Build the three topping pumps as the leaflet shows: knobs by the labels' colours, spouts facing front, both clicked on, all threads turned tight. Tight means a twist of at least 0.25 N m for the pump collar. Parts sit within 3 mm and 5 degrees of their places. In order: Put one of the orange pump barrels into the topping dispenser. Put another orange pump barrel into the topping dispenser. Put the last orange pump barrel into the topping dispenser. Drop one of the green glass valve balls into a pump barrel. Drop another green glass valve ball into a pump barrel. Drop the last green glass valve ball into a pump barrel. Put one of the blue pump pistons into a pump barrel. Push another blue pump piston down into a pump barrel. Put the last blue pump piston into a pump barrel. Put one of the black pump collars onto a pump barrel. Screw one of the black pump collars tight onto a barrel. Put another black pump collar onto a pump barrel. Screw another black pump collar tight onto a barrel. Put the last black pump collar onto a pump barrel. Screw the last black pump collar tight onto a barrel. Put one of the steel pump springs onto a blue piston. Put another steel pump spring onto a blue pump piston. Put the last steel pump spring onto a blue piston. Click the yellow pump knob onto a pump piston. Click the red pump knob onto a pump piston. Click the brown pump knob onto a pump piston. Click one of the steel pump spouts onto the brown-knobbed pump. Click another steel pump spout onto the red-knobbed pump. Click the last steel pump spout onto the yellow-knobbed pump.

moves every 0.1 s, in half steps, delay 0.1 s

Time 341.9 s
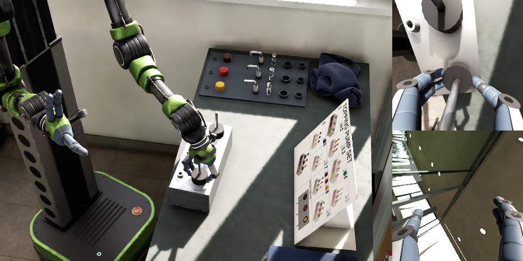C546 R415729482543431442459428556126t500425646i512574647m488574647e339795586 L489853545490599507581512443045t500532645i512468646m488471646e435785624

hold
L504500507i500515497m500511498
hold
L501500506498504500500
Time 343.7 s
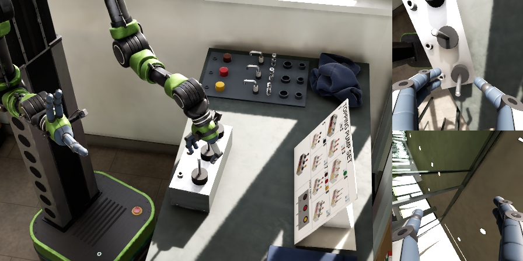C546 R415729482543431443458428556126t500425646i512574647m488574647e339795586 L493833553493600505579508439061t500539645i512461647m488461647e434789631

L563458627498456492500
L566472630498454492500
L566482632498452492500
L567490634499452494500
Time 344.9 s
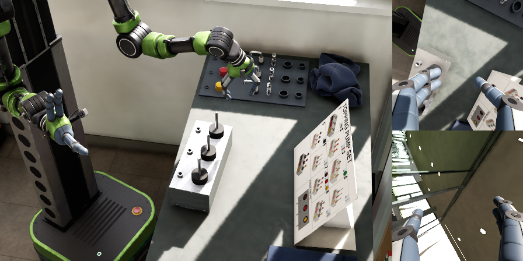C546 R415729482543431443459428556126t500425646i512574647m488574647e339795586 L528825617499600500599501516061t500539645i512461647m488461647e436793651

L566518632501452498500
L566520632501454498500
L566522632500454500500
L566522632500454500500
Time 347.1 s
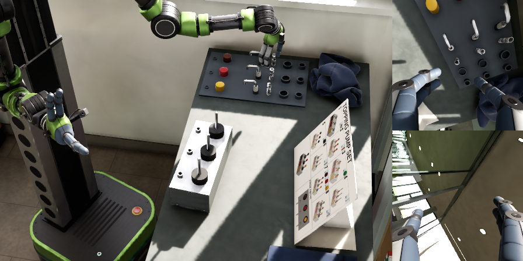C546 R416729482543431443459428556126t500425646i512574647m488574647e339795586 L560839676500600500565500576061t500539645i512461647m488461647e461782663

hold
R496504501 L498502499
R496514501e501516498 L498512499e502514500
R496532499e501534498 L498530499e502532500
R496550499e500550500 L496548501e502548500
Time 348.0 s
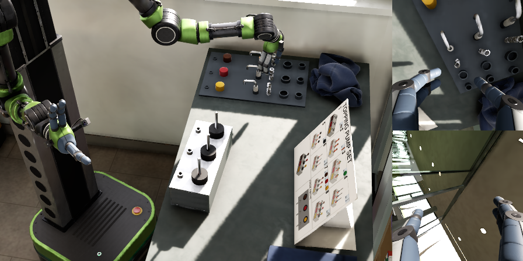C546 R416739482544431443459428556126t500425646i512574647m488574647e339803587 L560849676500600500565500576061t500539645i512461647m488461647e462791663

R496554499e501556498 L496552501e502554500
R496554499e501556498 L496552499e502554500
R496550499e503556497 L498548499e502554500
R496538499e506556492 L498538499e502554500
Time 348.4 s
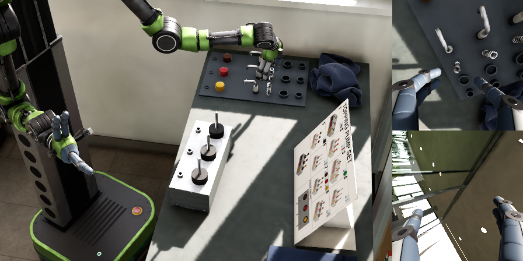C546 R416748482543431443459428556126t500425646i512574647m488574647e339812587 L559858676500600500565500576061t500539645i512461647m488461647e461799663

R496522501e504540493
hold
L498500500
hold
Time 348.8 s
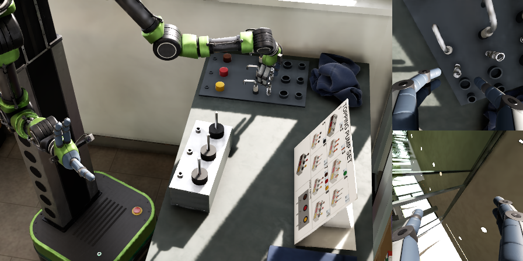C546 R416753482543431443459428556126t500425646i512574647m488574647e339819586 L559863676500600500565500576061t500539645i512461646m488461647e461806663

hold
hold
L498504500t500499500i500501500m500501500
L500524500t500495500i500505500m500505500
L500548500
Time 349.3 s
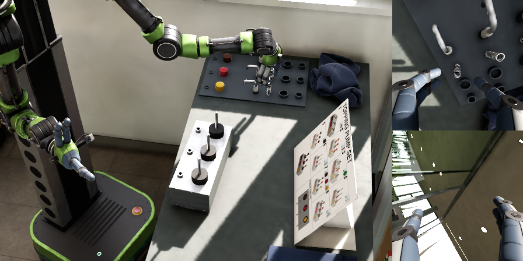C546 R416753483543431443459428556126t500425646i512574647m488574647e339819586 L559863676500600500565500576060t500539645i512461646m488461647e461806663

L498566500t500495500i500505500m500505500
L498570500t500495500i500505500m500505500
L498552500t500495500i500505500m500505500
Lt500495500i500505500m500505500
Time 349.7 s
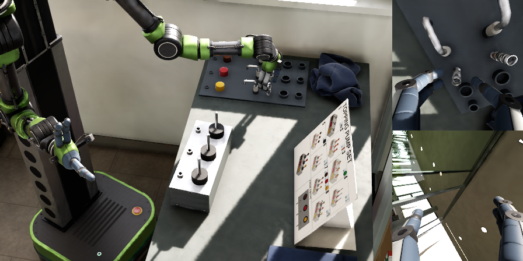C546 R416753483543431443459428556126t500425646i512574647m488574647e339819586 L560872676500600500565500576049t500533645i512467647m488467647e462806663

Lt500496500i500505500m500505500
R496500499 Lt500496500i500505500m500505500
Lt500496500i500505500m500505500
L496498499t500496500i500505500m500505500
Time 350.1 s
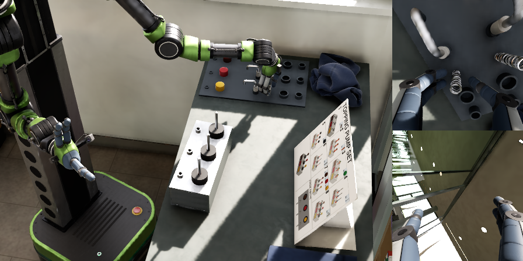C546 R416753483543431443459428556126t500425646i512574647m488574647e339819586 L560876676500600500565500576038t500528645i512473647m488473647e463805663

Lt500496500i500505500m500505500
Lt500496500i500505500m500505500
Lt500496500i500505500m500505500
Lt500496500i500505500m500505500
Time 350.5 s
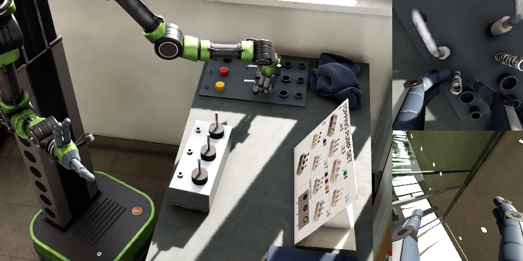C546 R415753482543431443459428556126t500425646i512574647m488574647e339819586 L560876676500600500565500576027t500523645i512479647m488479647e463806663

Lt500496500i500505500m500505500
Lt500496500i500505500m500505500
Lt500496500i500505500m500505500
Lt500496500i500505500m500505500
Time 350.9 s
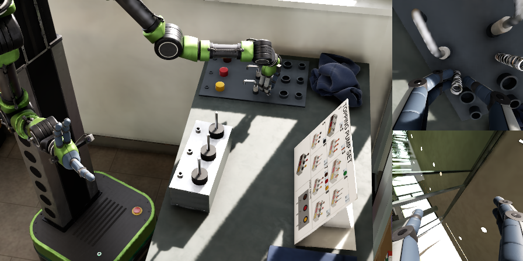C546 R415753482543431443459428556126t500425646i512574647m488574647e339819586 L560876676500600500565500576016t500518645i512484647m488484647e463806663

Lt500496500i500505500m500506500
Lt500501500i500505500m500503500
Lt500498499i500502499m500502499
Lt500494498i500503498m500504498
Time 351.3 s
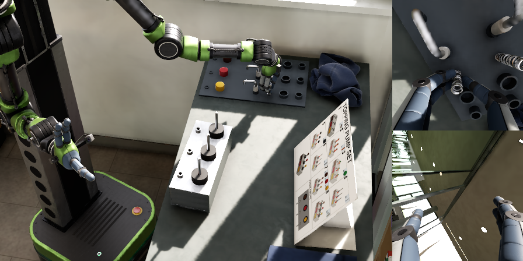C546 R415753482543431443459428556126t500425646i512574647m488574647e339819586 L560876676500600500565500576010t500516646i512489647m488489647e463806663

Lt500491497i500504498m500505498
Li500504498m500505498
L498494500i500506498m500506498
L498472500
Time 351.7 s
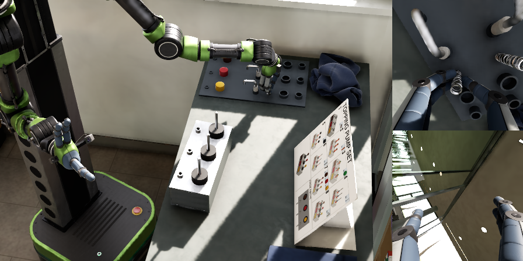C546 R416753482543431443459428556126t500425646i512574647m488574647e339819586 L560876676500600500565500576008t500515645i512489647m488489647e463806663

L497446495
L485422473500504500500
L469410446500510500500
L453412417500516500500
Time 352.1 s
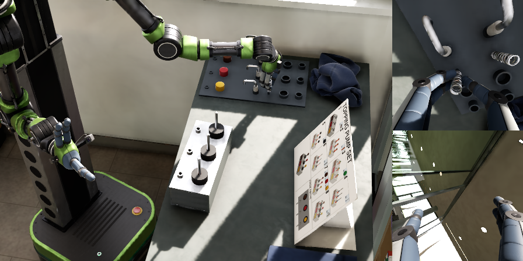C546 R416753483543431443459428556126t500425646i512574647m488574647e339819586 L559870675500600500565500576008t500515645i512489647m488489647e461806663

L442418397500520500500
L436428386500524502500
L434432380499526502500
L432436380499526502500
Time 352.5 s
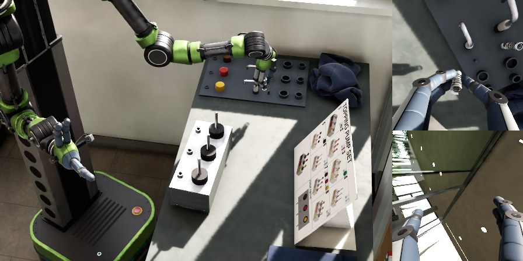C546 R415753482543431443459428556126t500425646i512574647m488574647e339819586 L550855658500600501573499568008t500515645i512489647m488489647e451812657

L434436380498526500500
L434436380498528500500
L432438378500528500500
L434440378500530500500
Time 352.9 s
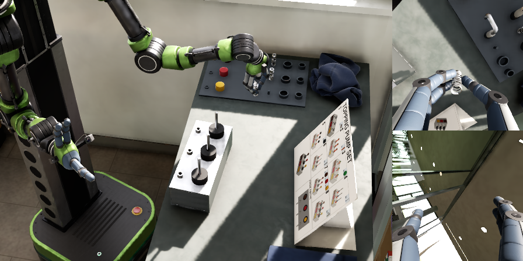C546 R415753482543431443459428556126t500425646i512574647m488574647e339819586 L541847642500600500581500558008t500515645i512489647m488489647e446814653

L432442378500530502500
L432444378499530502500
L432444377499532502500
L433446376498532500500
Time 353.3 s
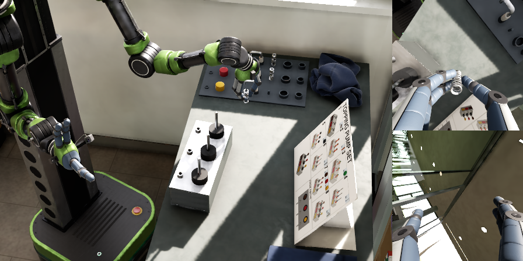C546 R415753482543431443459428556126t500425646i512574647m488574647e339819586 L531837622500600501590499544008t500515645i512489647m488489647e442814648

L433448376498532500500
L431452375498532500500
L431454375498532500500
L431456375500534500500
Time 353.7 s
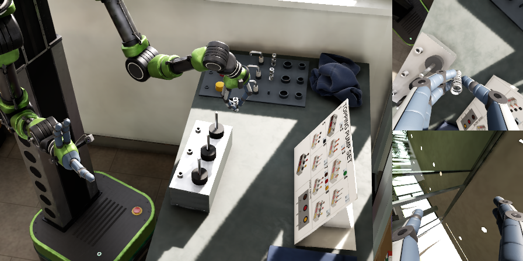C546 R415753482543431443459428556126t500425646i512574647m488574647e339819586 L520829602500600500596500527008t500515645i512489647m488489647e441814642

L431456375500534502500
L429458373500532502500
L431460373498532500500
L429462373498530500500
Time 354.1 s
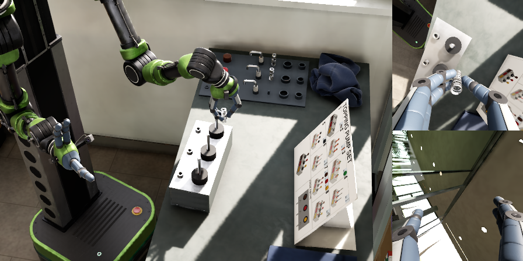C546 R415753482543431443459428556126t500425646i512574647m488574647e339819586 L509822582500600501600500509008t500515645i512489647m488489647e440811633

L431462373498530500500
L431462375498530500500
L432466378498528500500
L441480397498524500500
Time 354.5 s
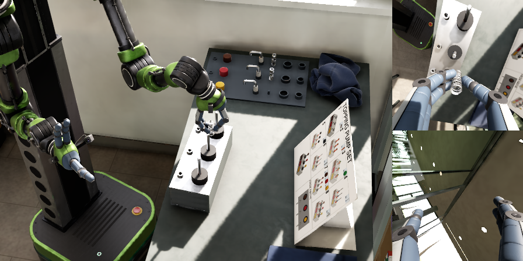C546 R415753482543431442459428556126t500425646i512574647m488574647e339819587 L498816561500600500600500493008t500515645i512489647m488489647e439807622

L454494420500518500500
L472502453
hold
L494500493498502500500
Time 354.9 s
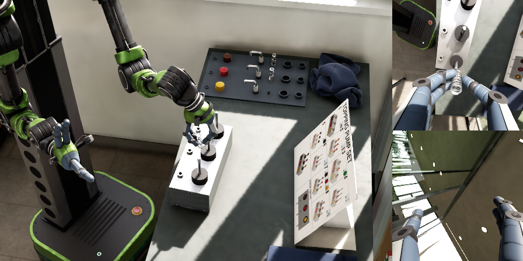C546 R415753482543431442458428556126t500425646i512574647m488574647e339819587 L490815547500600501598500481008t500515645i512489647m488489647e437803615

L498500500
hold
hold
hold
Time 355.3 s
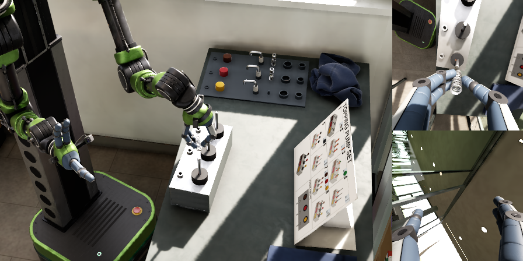C546 R415753482543431443459428556126t500425646i512574647m488574647e339819587 L490815546500600500598500480008t500515645i512489647m488489647e437803614

hold
L499498504
L501498506
hold
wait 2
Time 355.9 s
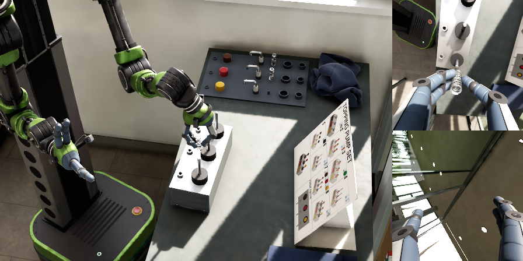C546 R415753482543431443458428556126t500425646i512574647m488574647e339819587 L490815546500600500598500480008t500515645i512489647m488489647e437803615

L497524503501500504500
L497546503500500508500
L497558505
L499552504
L499542504
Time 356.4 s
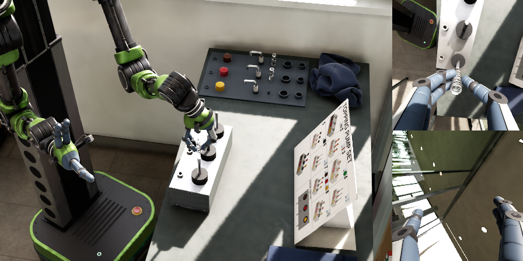C546 R415753482543431443458428556126t500425646i512574647m488574647e339819587 L490821546497600500598503480008t500515645i512489647m488489647e437805617

L499532502
L499520502
hold
L499504502
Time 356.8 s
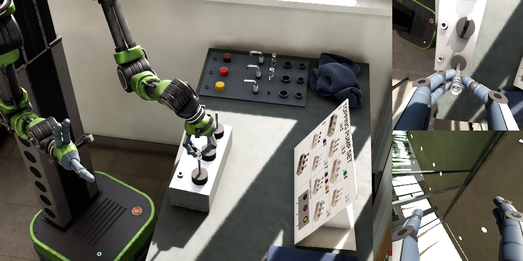C546 R415753482543431443458428556126t500425646i512574647m488574647e339819587 L489826546496600500598504480008t500515645i512489647m488489647e436806618

hold
hold
hold
L499518502
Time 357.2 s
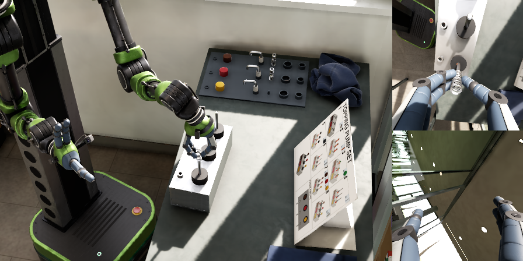C546 R415753482543431443458428556126t500425646i512574647m488574647e339819587 L489827546496600500598504480008t500515645i512489647m488489647e436806619

L499538502
L499564502
L499578502
L499578502
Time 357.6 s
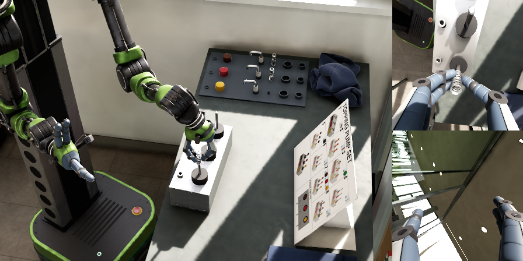C546 R415753482543431443458428556126t500425646i512574647m488574647e339819587 L489834546496600500598504480008t500515645i512489647m488489647e435807620

L499570502
L499546502
Li500505498m500507497
L499508502
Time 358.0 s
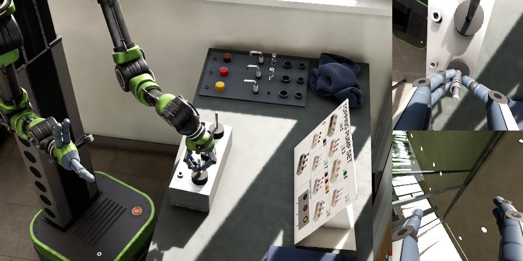C546 R415753482543431443459428556126t500425646i512574647m488574647e339819587 L489844546496600500598504481008t500515645i512489647m488489647e433809623

hold
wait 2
Lt500497499i500503499m500503499
L500496502t500499500i500501500m500501500
Lt500501500i500498500m500498500
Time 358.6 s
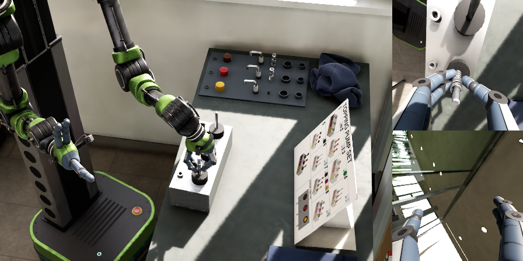C546 R415753482543431443458428556126t500425646i512574647m488574647e339819587 L489845546496600500598504480008t500515645i512489647m488489647e433809623

L500492502t500503500i500497500m500497500
L499470502t500504500i500496500m500496500
L499442504t500508500i500490500m500490500
L506408515500498498500t500508500i500490500m500490500
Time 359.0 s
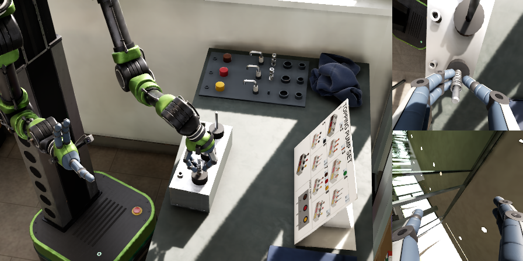C546 R415753482543431443458428556126t500425646i512574647m488574647e339819587 L489843546496600500598504481014t500518645i512486647m488486647e433809623

L512386532500494498500t500505500
L527388561501488498500
L540404589501482498500
L552434615502476500500
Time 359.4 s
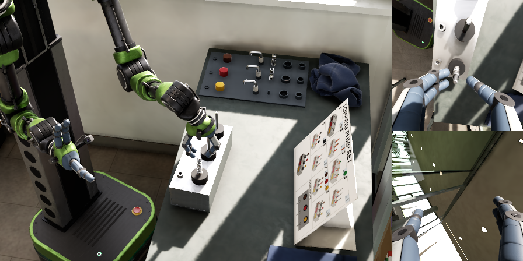C546 R415753482543431443458428556126t500425646i512574647m488574647e339819587 L491828550498600499599502483031t500525645i512477647m488477647e436808621

L560460630500472500500
L563484637500470500500
L564500639501468498500
L562514639501468498500
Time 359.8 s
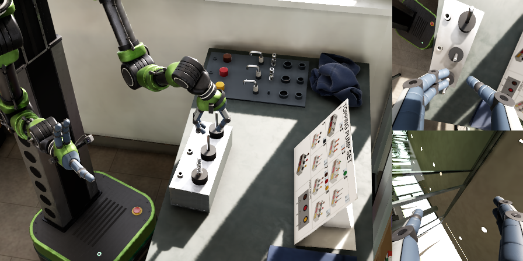C546 R415753482543431443458428556126t500425646i512574647m488574647e339819587 L501820569498600499600502497031t500525645i512476647m488476647e439809627

L562520637501466498500
L562526637501466498500
L562528637501466498500
L563530637501466498500
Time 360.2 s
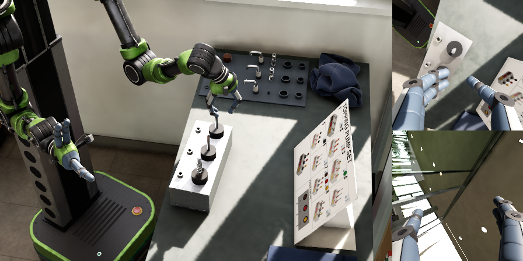C546 R415753482543431443458428556126t500425646i512574647m488574647e339819586 L512823593499600499598501518031t500525645i512476647m488476647e440813639

L563532637501464498500
L563534635502464500500
L561538636502464500500
L561538634502466500500
